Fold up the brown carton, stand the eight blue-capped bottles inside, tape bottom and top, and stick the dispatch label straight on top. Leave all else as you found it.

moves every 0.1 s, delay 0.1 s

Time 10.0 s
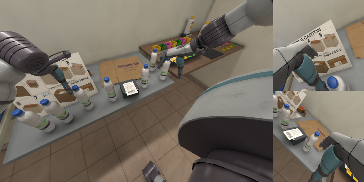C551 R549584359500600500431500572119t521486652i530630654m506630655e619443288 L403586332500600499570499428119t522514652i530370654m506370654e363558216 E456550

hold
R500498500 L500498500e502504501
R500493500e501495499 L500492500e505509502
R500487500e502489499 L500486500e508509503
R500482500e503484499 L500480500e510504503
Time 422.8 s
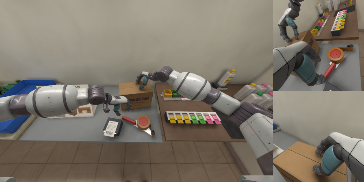C546 R505628393450586492471493595041t521527653i534588655m509589654e628592298 L475645335506599490425498433050t522477653i533407655m509407654e348567282 E500546

Rt497497500 L511527494497484494500t500491499i500505499m500504499e505524494
L510525500497485495500t500499500i500501500m500501500e506522497
L508521505498488497500t500496500i500503500m500503500
L507518506499490497500t500503500i500499500m500499500
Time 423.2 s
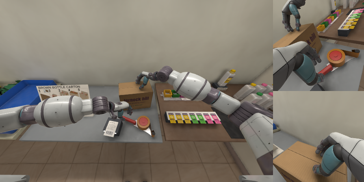C546 R505629393450586492471492595042t521527653i534588655m509589655e628592298 L480655333516598488443500418042t522473653i533410655m509410654e350577279 E500546

Rt497498500 L505513507499492498500t500502500m500499500
L504511508499494498500
L504510508499495498500
Rm499496500 L504510508499494498500
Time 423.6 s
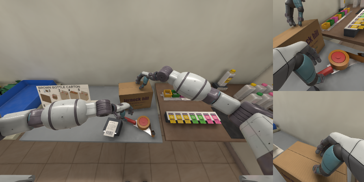C546 R505628393450586492471492595041t521527653i534588655m509589655e628592298 L483661336521597489452500412044t522474653i533410654m509409654e352584279 E500546

L503510507499494499500
Rt498499500 L503508506500496499500
L503506505500497499500
L502504504
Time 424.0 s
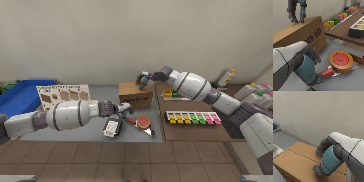C546 R505629393450586492471493595041t521527653i534588655m509589655e628592298 L484664339523597489459500409044t522474653i533410654m509409654e355588279 E500546

L501503502500499500500
Rm499495500
Rt498500500 L500501501
hold
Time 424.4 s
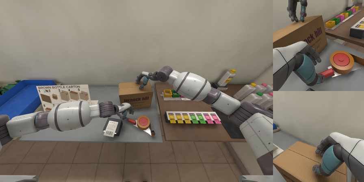C546 R505629393450586492471492595041t521527653i534588655m509589654e628592298 L484665339524597490460500408044t522474653i533410654m509409654e355590279 E500546

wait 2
L501505500t500497500i500503500m500503500
L503511500t500498500i500501500m500501500
Rt499501500 L505520499t500490499i500504499m500504499
L506526499t500499500i500501500m500502500e508513501
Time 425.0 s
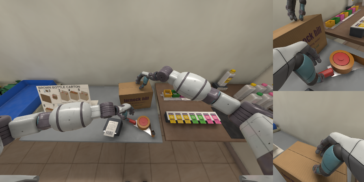C546 R505629393450586492471492595041t521527653i534588655m509589655e628592298 L485668339524597489460500408040t522472653i533412654m509411654e356591279 E500546

Rm499494500 L507530498t500497500i500502500m500502500e509515500
L507528498t501491498i500506499m500505499e509516499
L505526498500499500500t500501500i500499500m500500501e508514498
L504522499t499505501i500498501m500498501
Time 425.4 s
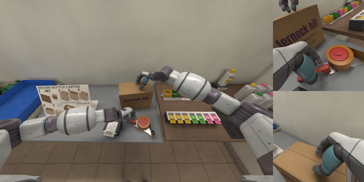C546 R505628393450586492471492595041t521527653i534588655m509589655e628591298 L488680338524597489460500408028t522464652i533416654m509416653e360597279 E500546

L502517501t499508502
L501514500t500503501
L500509501
Rt499501501 L500505500
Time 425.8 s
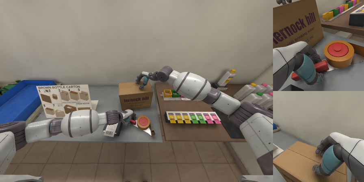C546 R505629393450586492471492595041t521527653i534588655m509589655e628592298 L489686338524597490461500408038t521471653i533413655m509413654e362601278 E500546

hold
Rt499501500m498493499
L500504500
hold
Lt500498500i500503500m500500501
L500502500t500494500i500506500m500503501
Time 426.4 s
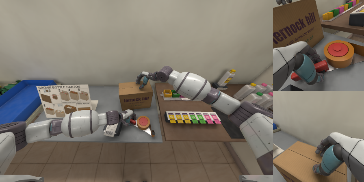C546 R505629393450586492471492595041t521527654i534588655m509589655e628592298 L489686338524597490461501408037t521471653i533413655m509414653e362602278 E500546

Rt499502500 L500500500i500506500
Rm499493499 L500497500t500495500i500506500m500504501
L500493500t500496500i500506500m500504500
Rt500502499 L500493501t500496500i500506500m500505500
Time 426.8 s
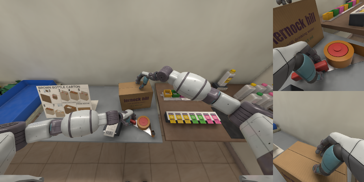C546 R505628393450586492470492595041t521527654i534588655m509589655e628591298 L489686337524597490461500408027t521465653i533420655m509417655e362601278 E500546

Rm499493499 L500496501t500501500i500506500m500505500
L500498501t500501500i500501500m500505500
Rm499493499 Lm500505500
Li500500499m500505500
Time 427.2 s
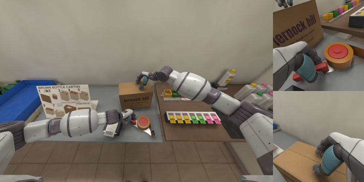C546 R505629393450586492471492595040t522528653i534588655m509588654e628592298 L489683337524597490461500408021t521466654i533425655m509423655e362600278 E500546

Lm500505500
Rt499501500 Lt500495499i500503499m500501499
Lt501489498i500505499m500502498
Lt501485496i499506498m500504497
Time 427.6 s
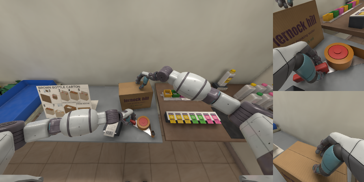C546 R505629393450586491471492595040t522528653i534588655m509588654e628592298 L489683337524597490461500408020t521466654i533426654m509426655e361600278 E500546

Rm499493500 L500501501
Li499507499m499506498
hold
Li499507498
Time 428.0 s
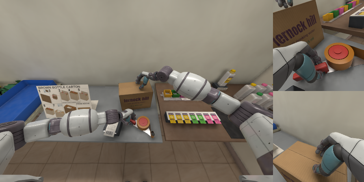C546 R505629393450586492471492595040t522528653i534588655m509588654e628591298 L489683337524597490461500408017t521464653i533426654m509425654e361600278 E500546

Rt498501501 Lt502487497i499506498
hold
L500498501
Rt498500500m498494499 L501494500
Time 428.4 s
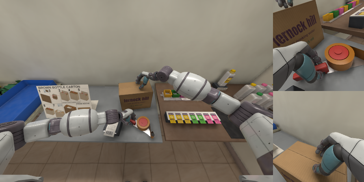C546 R505629393450586492471492595039t522528654i534588655m509588655e628591298 L489683337524597490461500408017t520464653i534427655m509426654e361600278 E500546

L503485500
Rt498500499 L505477499
L508470498e498489508
L510467496e499489510
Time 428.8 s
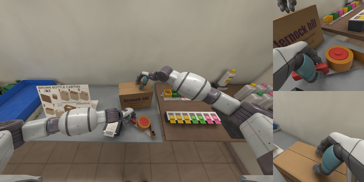C546 R505629393450586491471492595040t521528654i534588655m509588654e628591298 L490677337524597490461500408017t521463653i534426655m509426655e361599279 E500546

Rt499500500 L512467495e501491510
L514468494t502488497i498509497m500505498e503494510
Rm499495500 L516468494e506495511
L518470493499501499500e507497511
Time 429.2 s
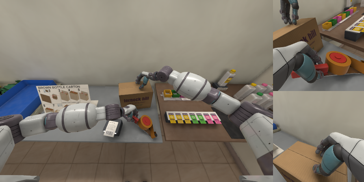C546 R505628393450586492471492595040t521528653i534588655m509588654e628592298 L495663335524597490461500408017t521464653i534425656m509426654e361595283 E500546

L520471493499501497500e508498512
Rm500495500 L521473492499500496500e509499512
L522475491498500496500
L524476491498500496500
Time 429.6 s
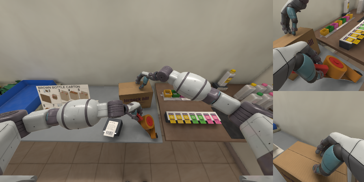C546 R505628393450586491471492595040t521528653i534588655m509588654e628591298 L503651331526596489461500408017t521464653i533425656m509427654e365594288 E500546

Rm499495500 L526479490498500496500
L526480489498500495500
L524481490498500496500
L520481492498501496500e514500512
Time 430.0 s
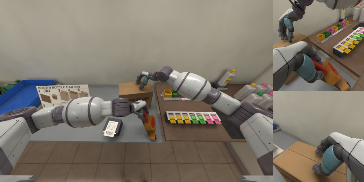C546 R505628393450586492471493595040t522528653i534588655m509588654e628591298 L514641326531594487461500408017t521464653i533425656m509427654e372596294 E500546

L514479495e509495511
Rt498499500 L507479498e506494509
Rm498495500 L503483499e503495506
L501489500e502496504
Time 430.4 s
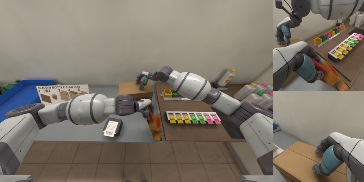C546 R505629393450586492471493595040t522528653i534588655m509588654e627591298 L521632324534593485460500408017t521464653i533425655m509427654e376596299 E500546

Li499510496m500503499e500497502
Rt498499500 L500499501
Rm499496500
hold
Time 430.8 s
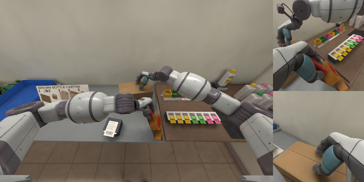C546 R505628393450586492471492595040t521528653i534588655m509588654e628592298 L521630323534593485460500408017t521464653i534425655m509427654e377594300 E500546

Lt502484496i498511496m499505498
Lt503475492i497516494m499509496
L500499501t504470490i497518493m499512495
L500495501t505469490i497519493
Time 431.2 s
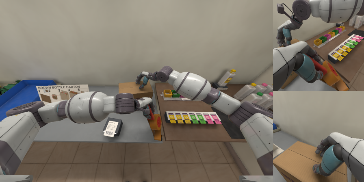C546 R505628393450586492471492595040t521528653i534588655m509588654e628592298 L521630323534593485460500408017t520463653i533426655m509427654e377594300 E500546

Rm499496501 L500490501
L500483501
L500479501
L500481501
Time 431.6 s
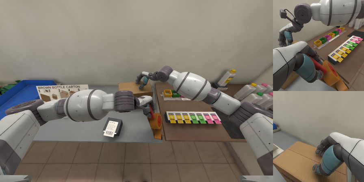C546 R505628393450586492471492595040t521528653i534588655m509588655e628592298 L521624323534593485460500408016t520463653i533426655m509427654e377593301 E500546

L500486502
Rt498498500
L500497501
hold
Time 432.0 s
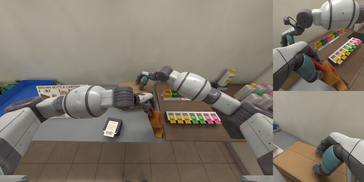C546 R505628393450586492471492595040t521528653i534588655m509588655e628592298 L521620323534593485460500408016t520463653i533426655m509427654e378590303 E500546

Rm499497500
L499499502
L497495504501502499500e495492500
L493489507502504500500e490485500
L487479510504508500500e484477498
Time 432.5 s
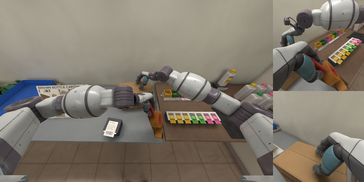C546 R505628393450586492471492595040t522528653i534588655m509588654e628592298 L521619324534593485459500409016t520463653i533426655m509427654e377589303 E500546

L482472514506511501500e478470496
L478467518507513501500e475464493
L476463521507515501500
Rt497498501 L475462524508516501500
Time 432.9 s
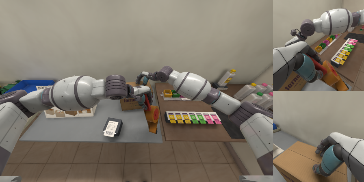C546 R505628393450586492471492595040t521528653i534588655m509588654e628592298 L514608329530595488446507416016t520463653i533426655m509427654e369577302 E500546

L475463526508515501500
L476463528507515501500t506470489i497519492
L477463530507514501500
L478466533507514501500
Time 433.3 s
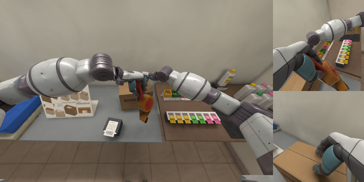C546 R505629393450586492471493595040t521528654i534588655m509588654e628592298 L503592340525597494428515432016t520463653i533426655m509427654e360563298 E500546

L479468535507513501500
Rt498497500 L479469536507513501500
Rm499497501 L480470537507513501500
L480475539506512502500e504490507
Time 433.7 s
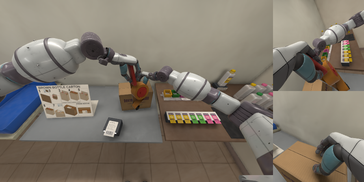C546 R505629393450586492471493595040t521528654i534588655m509588654e628592298 L493578354523597500416519450016t520463653i534426655m509426654e357556297 E500546

L480480541506512502500e506492509
Rt498497500 L479487543506511501500
Rm500498501 L480493546506510501500
L482498548505509501500
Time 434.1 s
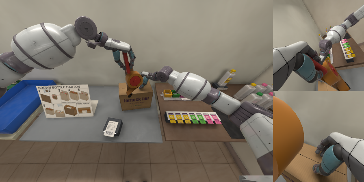C546 R505628393450586492471492595040t521528653i534588655m509588654e628592298 L484569371521598505408521468016t520463653i534426655m509426654e360553301 E500546

Rt498497500 L485499550505508501500e519501517
L487500550504507501500e521499519
Rm499498501 L488499550504506501500e523498521
L490502547503505501500t507470490i497520492e524500521
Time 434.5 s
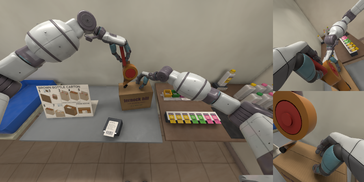C546 R505629393450586492471493595040t522528653i534588655m510588654e628591298 L477568392521597509404522482016t520463653i534426655m509426654e368554308 E500546

Rt497497500 L491500542503504501500e523498518
Rm498498501 L493499531503503501500e518497513
L496500520502502501500e512497508
Rm498499501 L498501510
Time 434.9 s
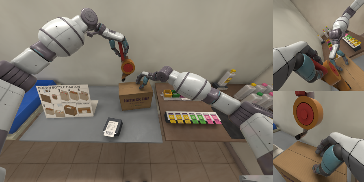C547 R505629393450586492471493595040t522527653i534588655m509587654e628591297 L473569409520597511403522489016t521463653i535427655m509426654e377553316 E500546

hold
hold
Rm499499501
L501500500
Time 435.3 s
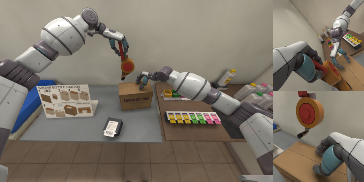C546 R505629393450586492471492595040t521528653i534588655m509588654e628592298 L472569412520597512403521490016t521463653i535427655m509426654e379553317 E500546

L501501494501500497500
L502504486502499494500
L502507475502498490500
L503508466503498487500
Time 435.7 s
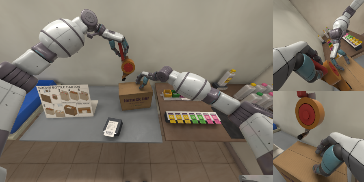C546 R504629393450586492471492595040t521528653i534588655m509588654e627592298 L473570409523596513404525490016t521463653i535427655m509426654e375556314 E500546

Rm499500501 L502511461503498486500t508470490e465527463
L501512461503498486500e467525462
L497513470502498488500e474522467
Rt497497501 L493514481501499491500e482518473
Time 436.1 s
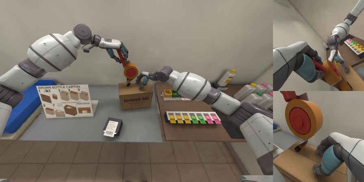C546 R505628393450586492471492595040t521528653i534588655m509589654e628592298 L475574393539590520410542488016t521463653i535427655m509426655e362566300 E500546

L488515492501500495500e488513481
Rm500499501 L485516498e492509485
Rt498496501 L483517500e493507488
L483516499e493504489
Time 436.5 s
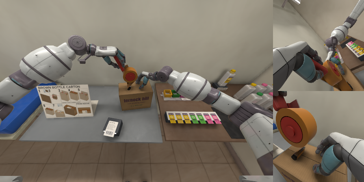C546 R505629393450586491471493595040t521528653i534588655m509589654e628592298 L470580387546586522414549488016t521463653i535427655m509426655e356572291 E500546

Rm499499501 L482519499499500501500
L481518500499500502500t508469489m499509497
Rt497495500 L477513500
Rt497494500m499498501 L473512499498500504500
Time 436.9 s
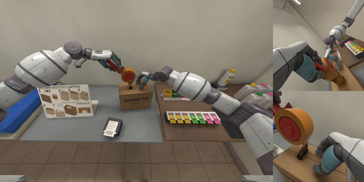C546 R505629393450586491471493595039t521529654i534588655m509589654e628592298 L463584386547585522414550489016t523464654i535427654m509429653e352574286 E500546

L472511499
L473510499
L479509500t505469489
Rm499497501 L486509501e496491498
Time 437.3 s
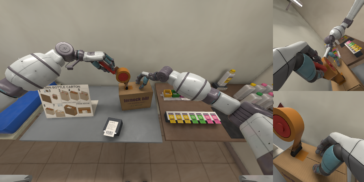C546 R505629393450586492471492595040t521528653i534588655m509589654e628592298 L452585385549584523415552489016t524463654i535426655m509428653e348574279 E500546

Rt498494500 Le498491502
L498508502
hold
hold
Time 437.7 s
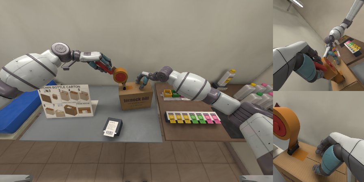C546 R505629393450586492471492595041t521527653i534588655m509589654e627592298 L448585385549584523415552489016t523463654i535426655m509428653e347573277 E500546

R500509499m498497501 Lt504470489
R500504499
R499495499498500499500t498498500
R499487499500499498500t500502500m499496500
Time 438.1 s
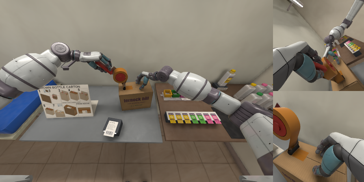C546 R505628393451587491471493595045t520523653i534588655m508589655e628591298 L448585384549584523415552489016t523463653i535426655m509428653e347573277 E500546

R499482498503496497500t502504500m501499500 L500509501
R499486497506493495500t502504500m501502499
R499494495509491493500m501502499
R499499494511490492500 Lt503470489i495522491m499508498
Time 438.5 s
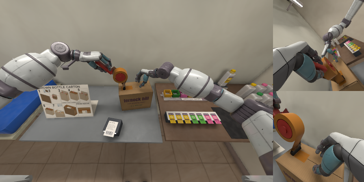C546 R505622391456590494464488592041t521527653i534588655m508587655e628588299 L448584384549585522415552489016t523463654i535426655m509428653e347573277 E500546

R499501493512489492500
R499502493512488492500
R499503493512488492500 Li497521492
R500503494512489492500
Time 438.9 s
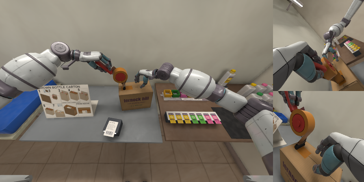C546 R505621388468595505447477582041t521527653i534588655m509588654e630586298 L448585384548585522415552489016t523463653i533426654m508428653e347573277 E500546

R499502493512489492500e505492499
R499502493512488492500
R499502493512488492500
R499503493511489492500
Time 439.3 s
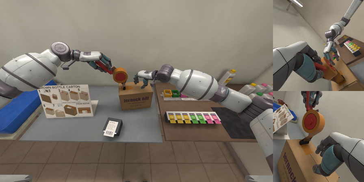C546 R505621386477596519431471566041t521527653i534588655m509588654e633583298 L448585384548585522415551489016t523463653i533426654m508428654e347573277 E500546

R499502493511489492500
R499503493512489492500
R500503493512489492500 L501507502
R500503493512488492500 L503504502498500505500t502470489m500507498
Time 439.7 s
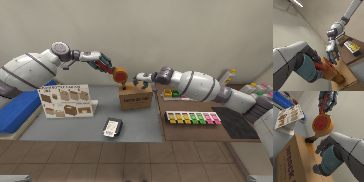C546 R505622383485593533418469548041t521527653i534588655m509588654e635581297 L448585384548585522415552489016t523463653i533426654m508428654e347573277 E500546

R500502493512488492500 L507499502
R500502493512489492500 L510493502
R500502492512489492500 L514486502
R500502492512489492500 L519479502499500505500
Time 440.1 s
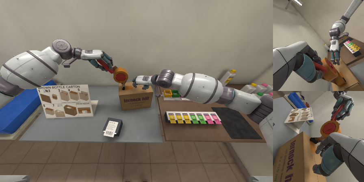C547 R505622380489587548408473527041t521527653i534588655m509588654e637578295 L451582384546586521414549488016t521464653i533427654m509427654e348572279 E500546

R501503492512489492500 L526474503499500506500e511482523
R501504492512489492500 L533470504499500508500t507471490m499512494e515478529
R501507493510490493500 L539472504499500509500e520478533
R501512494508492494500 L545480505499500509500e525481536
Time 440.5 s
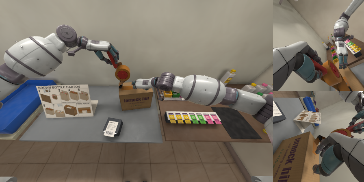C547 R506622378490578562402482507041t521527653i534588655m509588654e639576294 L463571386537591520409540488016t518462653i533427655m509424656e353565289 E500546

R501515496505495496500 L549487506499500509500e529482538
R500519498502497498500 L551493506499500510500e533483538
R500519499 L553497506499500510500t509472490i497521491m499514494e537484537
R500515500 L554496506499500509500e540482535
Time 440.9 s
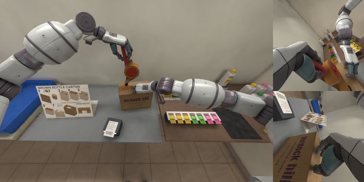C547 R506628376489574566401486499041t521527653i534588655m509588654e640577293 L483566388523596518404526487016t518462653i534427655m509424656e365557305 E500546

R501513499500500500500 L553499506499500508500e542483533
R501514500 L553502507500500508500e543485531
Rt503500500 L552505508500500507500e544488529
Rt505500500 L552505509500500506500e545489526
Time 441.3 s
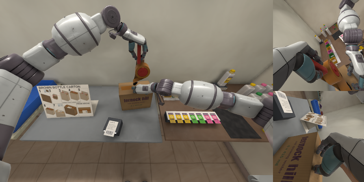C546 R506630377488573568401485498040t518528653i531588654m509588654e639579294 L506567392510598516402512487016t520462653i536427654m510425655e384549321 E500546

L552506508500500505500e546490524
Rt506500501i503501500 L552505508500500505500e547490521
Rt507500501 L551507507500500505500e549491519
Rt508500501i504501501 L551506508500500505500t508471490e550490516
